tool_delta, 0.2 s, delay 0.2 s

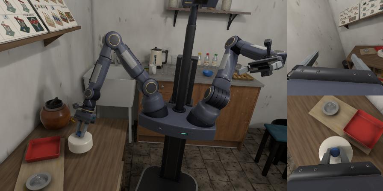R -308 636 880, -24 87 -43, -87 0 49, 29. L 442 190 730, -76 7 -64, -56 41 72, 110. Base. Camera 756, 2 41 91, 100 -6 0

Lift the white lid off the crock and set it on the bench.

R482501531502500498471 L500500500500500500500 B500500500
